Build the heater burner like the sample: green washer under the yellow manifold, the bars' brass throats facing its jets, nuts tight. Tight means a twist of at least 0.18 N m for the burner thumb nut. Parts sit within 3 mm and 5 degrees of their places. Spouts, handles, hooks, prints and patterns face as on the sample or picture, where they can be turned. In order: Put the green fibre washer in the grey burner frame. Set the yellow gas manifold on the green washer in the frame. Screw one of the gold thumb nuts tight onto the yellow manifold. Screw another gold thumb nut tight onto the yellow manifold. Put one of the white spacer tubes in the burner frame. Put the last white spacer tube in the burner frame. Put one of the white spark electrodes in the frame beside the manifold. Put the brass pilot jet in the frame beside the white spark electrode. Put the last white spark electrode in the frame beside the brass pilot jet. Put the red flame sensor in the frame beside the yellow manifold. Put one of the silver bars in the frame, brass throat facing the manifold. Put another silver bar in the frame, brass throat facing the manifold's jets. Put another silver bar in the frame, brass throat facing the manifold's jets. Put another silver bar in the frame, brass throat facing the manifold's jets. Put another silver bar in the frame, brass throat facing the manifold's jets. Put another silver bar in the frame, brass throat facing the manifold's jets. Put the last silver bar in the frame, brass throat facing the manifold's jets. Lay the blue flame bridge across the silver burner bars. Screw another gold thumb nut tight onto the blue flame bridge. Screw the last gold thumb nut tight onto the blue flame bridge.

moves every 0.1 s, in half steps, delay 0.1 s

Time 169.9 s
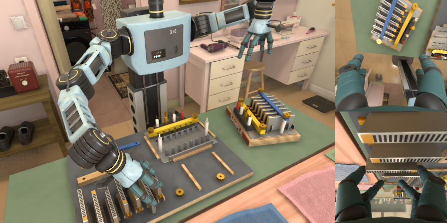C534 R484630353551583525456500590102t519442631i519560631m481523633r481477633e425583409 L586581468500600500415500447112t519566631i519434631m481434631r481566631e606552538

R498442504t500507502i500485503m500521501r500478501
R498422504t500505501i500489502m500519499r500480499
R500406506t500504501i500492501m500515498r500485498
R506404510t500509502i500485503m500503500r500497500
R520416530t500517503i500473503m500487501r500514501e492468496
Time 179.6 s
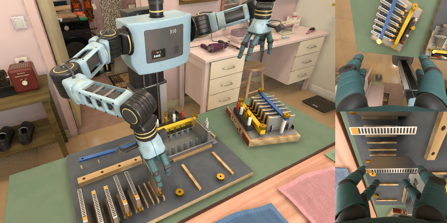C534 R488627365513599506454500589102t519442631i519560631m481536634r481462635e421576409 L586581468500600500415500447112t519566631i519434631m481434631r481566631e606552538

R532458570487408503500t500507501i500490502m500508499r500493499
R538482583485386504500t500512502i500483503m500496500r500504500
R539494587487376506500t500518502i500473503m500484500r500516501
R538500586488372507500t500519503i500470503m500481501r500519501
R537502584489372509500t500516502i500473503m500489500r500511500
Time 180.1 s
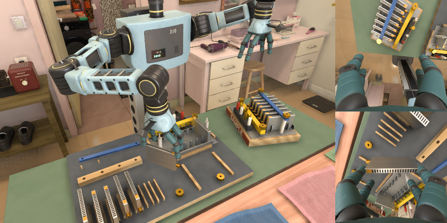C534 R495618379507600503409505541102t519442631i519561631m481543634r481455634e422574409 L586581468500600500415500447112t519566631i519434631m481434631r481566631e606552538

R537500578492372509500t500512502i500480503m500503500r500497500e532492491
R537500576495372509500t500508502i500485503m500512500r500488500
R538498570496372511500t500506501i500489502m500515499r500485499
R539498569499370511500t500505501i500491502m500514499r500487499
R543496563502372512500i500490502m500507499r500493499
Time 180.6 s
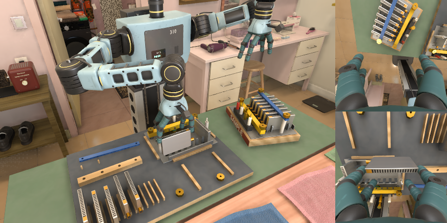C534 R503619397497600499420497439103t519442631i519561631m481545634r481454634e430573407 L586581468500600500415500447112t519566631i519434631m481434631r481566631e606552538

R546496561503372513500t500510502i500483503m500497500r500503500
R550496560504372515500t500516503i500475504m500487501r500513501
R552498558506374516500t500518503i500471503m500483501r500517501
R549498553507386515500t500517502i500474503m500488500r500512500e571480500
R544500544507402512500t500514502i500478503m500498500r500502500e562472505
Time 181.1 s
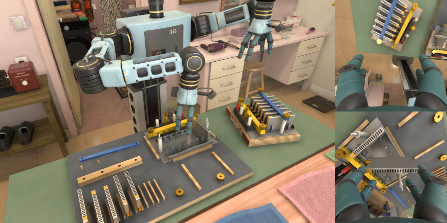C534 R514619410489599495506495400102t519442631i519560631m481537634r481462635e446571407 L586581468500600500415500447112t519566631i519434631m481434631r481566631e606552538

R530508530506434508500t500510502i500483503m500508500r500492500e542480504
R515518518504462505500t500507502i500487503m500513500r500487500e525498502
R504518507t500505501i500490502m500514499r500486499e511502504
R500510503502494499500t500507501i500489502m500508499r500492499e503504500
Rt500512502i500482503m500497500r500503500
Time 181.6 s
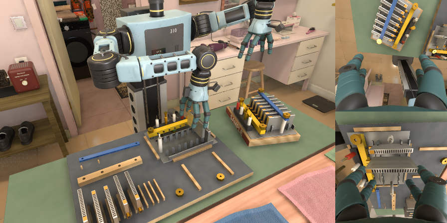C534 R519621416486599493544500410103t519441631i519561631m481547634r481452634e451569408 L586581469500600500415500447112t519566631i519434631m481434631r481566631e606552538

Rt500519502i500471503m500483500r500517500
R497498503t500522503i500466503m500479500r500521500
Rt500518502i500471503m500487500r500513500
R498502504t500513502i500478503m500502500r500498500
R497508505499500498500t500509502i500483503m500513500r500487500
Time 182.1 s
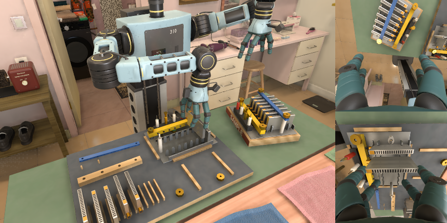C534 R519621416486599493544500410102t519443631i519560631m481530634r481469634e451569408 L586581469500600500415500447112t519566631i519434631m481434631r481566631e606552538

R497514505t500507502i500488503m500516500r500483500
R497516503t500505501i500491502m500515499r500485499
R498518501i500492502m500511499r500489499
R498520501t500509502i500485503m500501500r500499500
R498524501t500516502i500475503m500487500r500513500
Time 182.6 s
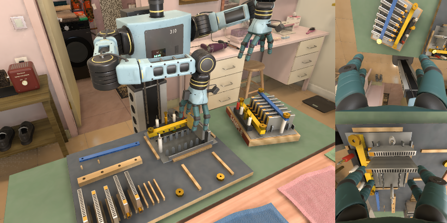C534 R519624416487599493544499410103t519441631i519561631m481548634r481451634e451570408 L586581468500600500415500447112t519566631i519434631m481434631r481566631e606552538

R496530501t500523502i500464502m500474499r500526499
R496532501t500523502i500463502r500523499
R496528501t500518502i500470503m500492500r500509500
R498516501t500513502i500478503m500508501r500492501
Rt500509502i500484503m500517501r500483501
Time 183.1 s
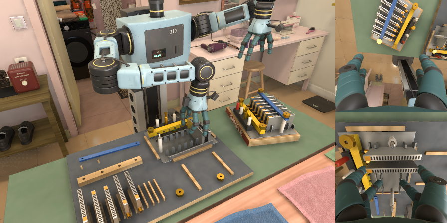C534 R519631416487599493544499410102t519443631i519560631m481528633r481472634e451573408 L586581468500600500415500447112t519566631i519434631m481434631r481566631e606552538

Rt500507502i500488503m500518500r500481500
Rt500505502i500490503m500516499r500484499
Rm500509499r500491499
Rt500506501i500490502m500502499r500499499
Rt500502500i500497500m500496500r500504500
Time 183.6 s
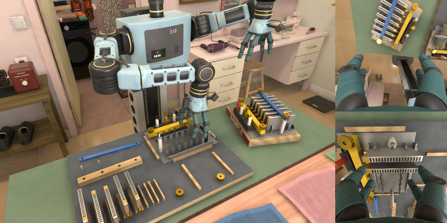C534 R519631416487599493544499410104t518441631i519561631m481548634r481450634e451573408 L586581468500600500415500447112t519566631i519434631m481434631r481566631e606552538

R498498501t500499500i500501500m500496501r500504501
R498496501t500497500i500503500m500500501r500500501
R498490501t500495500i500505500m500504501r500496501
R497480503t500494500m500514499r500488499
R494468500t500496500i500501500m500515498r500486498
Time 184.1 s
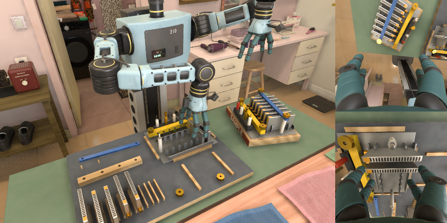C534 R519631416487599493544499410112t518437631i519566630m481548634r481451635e451573408 L586581468500600500415500447112t519566631i519434631m481434631r481566631e606552538

R488444492498500501500t500499500m500513497r500487497
R479428478498500504500i500499501m500509498
R454432452495500509500r500495498
R428452424494500515500m500503499r500497499e455452499
R408474403493500519500i500499500r500498499e442462499
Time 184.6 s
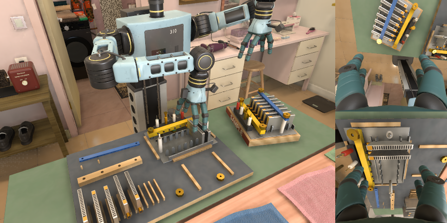C534 R515619411484598491545499410112t518435631i519566631m481564632r481437632e446566407 L586581469500600500415500447112t519566631i519434631m481434631r481566631e606552538

R399488392491502521500e443474501
R396494389491502521500e442490502
R395498387491500521500e446494504
R395500387490500522500
R395500387490500522500
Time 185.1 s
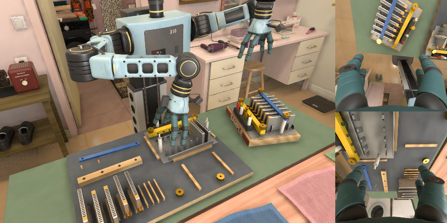C534 R496616389472595486544500410112t518435631i519565631m481565631r481435631e435563407 L586581468500600500415500447112t519566631i519434631m481434631r481566631e606552538

R396498389490500522500
R395498387490500522500
R396500389490500522500
R397502390488500520500
R410516406490500519500
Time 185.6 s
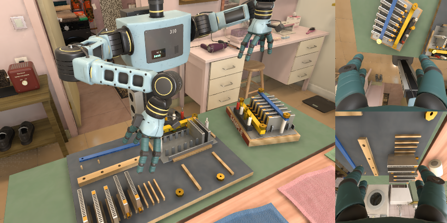C534 R471616361456588480544501410112t518435631i519565631m481565631r481435631e427563408 L586581468500600500415500447112t519566631i519434631m481434631r481566631e606552538

R428530424490500516500
R456540454
R478538477
R492526494497498503500
hold
